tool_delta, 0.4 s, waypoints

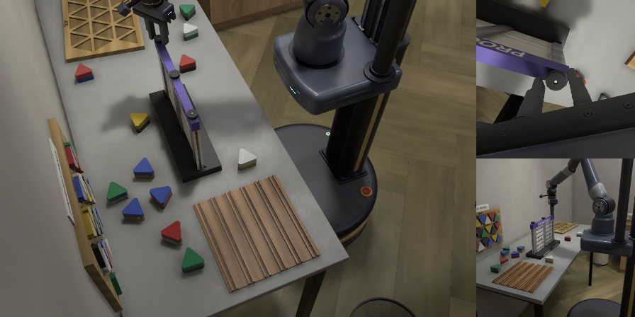R -232 908 1057, 0 100 0, -84 0 55, 36. Base. Camera 1167, -1 82 57, 100 1 0

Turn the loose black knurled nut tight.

R500500501500500396500 B500500500
